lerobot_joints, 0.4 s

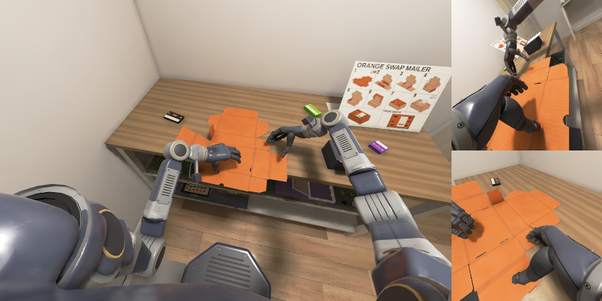R joints 27 58 -53 48 83 -76 -17, 586 -114 52, -43 40 -81, 81 57 -15, 88, tips 15 -5 124, 21 98 125, 4 99 125, -13 99 122, -28 97 106. L joints 40 10 -40 102 53 -76 -55, 457 76 42, 17 -28 -95, -49 81 -33, 80, tips 15 1 125, 21 -94 125, 4 -94 125, -12 -95 121, -27 -93 108. Torso joints 562. Base. Head 12 53. Camera 107 14 615, 59 12 -80, 20 -98 0
{"right_j1.pos": 26.7, "right_j2.pos": 57.7, "right_j3.pos": -53.4, "right_j4.pos": 47.6, "right_j5.pos": 83.1, "right_j6.pos": -75.9, "right_j7.pos": -16.6, "right_grip.pos": 92, "right_thumb_x.pos": 15.5, "right_thumb_y.pos": -4.7, "right_thumb_z.pos": 124.3, "right_index_x.pos": 21.2, "right_index_y.pos": 98.2, "right_index_z.pos": 124.9, "right_middle_x.pos": 3.9, "right_middle_y.pos": 98.5, "right_middle_z.pos": 125.4, "right_ring_x.pos": -12.6, "right_ring_y.pos": 98.5, "right_ring_z.pos": 121.9, "right_little_x.pos": -27.7, "right_little_y.pos": 97.1, "right_little_z.pos": 106.1, "left_j1.pos": 40.4, "left_j2.pos": 9.9, "left_j3.pos": -40.2, "left_j4.pos": 101.8, "left_j5.pos": 52.5, "left_j6.pos": -75.8, "left_j7.pos": -54.8, "left_grip.pos": 83, "left_thumb_x.pos": 15.1, "left_thumb_y.pos": 0.8, "left_thumb_z.pos": 124.6, "left_index_x.pos": 21.0, "left_index_y.pos": -94.3, "left_index_z.pos": 125.4, "left_middle_x.pos": 4.2, "left_middle_y.pos": -94.2, "left_middle_z.pos": 125.1, "left_ring_x.pos": -12.2, "left_ring_y.pos": -94.7, "left_ring_z.pos": 121.3, "left_little_x.pos": -27.3, "left_little_y.pos": -93.5, "left_little_z.pos": 107.6, "t1.pos": 561.8, "forward.pos": 0.0, "left.pos": 0.0, "turn_left.pos": 0.0, "pan.pos": 11.6, "tilt.pos": 52.8}

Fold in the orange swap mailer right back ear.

{"right_j1.pos": 35.1, "right_j2.pos": 51.7, "right_j3.pos": -52.0, "right_j4.pos": 51.4, "right_j5.pos": 85.9, "right_j6.pos": -73.8, "right_j7.pos": -4.6, "right_grip.pos": 92, "right_thumb_x.pos": 15.8, "right_thumb_y.pos": -4.6, "right_thumb_z.pos": 124.3, "right_index_x.pos": 21.1, "right_index_y.pos": 98.2, "right_index_z.pos": 124.9, "right_middle_x.pos": 4.4, "right_middle_y.pos": 98.4, "right_middle_z.pos": 125.3, "right_ring_x.pos": -12.5, "right_ring_y.pos": 98.7, "right_ring_z.pos": 121.9, "right_little_x.pos": -27.9, "right_little_y.pos": 98.9, "right_little_z.pos": 105.7, "left_j1.pos": 40.4, "left_j2.pos": 10.0, "left_j3.pos": -40.2, "left_j4.pos": 101.7, "left_j5.pos": 52.6, "left_j6.pos": -75.8, "left_j7.pos": -54.7, "left_grip.pos": 83, "left_thumb_x.pos": 15.3, "left_thumb_y.pos": 1.1, "left_thumb_z.pos": 124.6, "left_index_x.pos": 21.0, "left_index_y.pos": -94.5, "left_index_z.pos": 125.3, "left_middle_x.pos": 4.2, "left_middle_y.pos": -94.4, "left_middle_z.pos": 125.1, "left_ring_x.pos": -12.2, "left_ring_y.pos": -94.9, "left_ring_z.pos": 121.3, "left_little_x.pos": -27.8, "left_little_y.pos": -96.0, "left_little_z.pos": 106.5, "t1.pos": 561.3, "forward.pos": 0.0, "left.pos": 0.0, "turn_left.pos": 0.0, "pan.pos": 11.6, "tilt.pos": 52.8}
